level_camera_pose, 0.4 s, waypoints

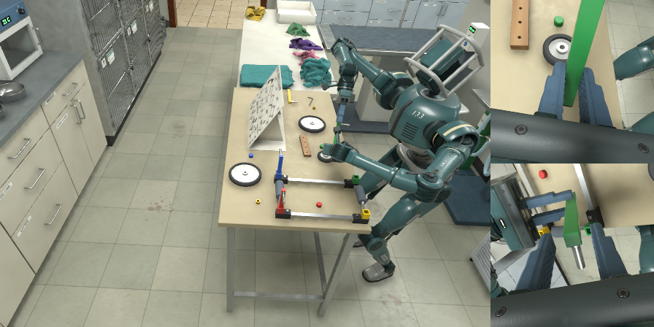R 434 801 1220, -11 82 -56, 17 57 81, 37. L 418 902 1142, 16 57 81, 98 0 -20, 15. Base. Camera 1882, 2 66 75, 100 -4 0
R608700555489582444517557581037 L604725535516557581598500480015 B500500500

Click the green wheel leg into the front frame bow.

R608705552489582444517557580037 L604725535516557581598500480000
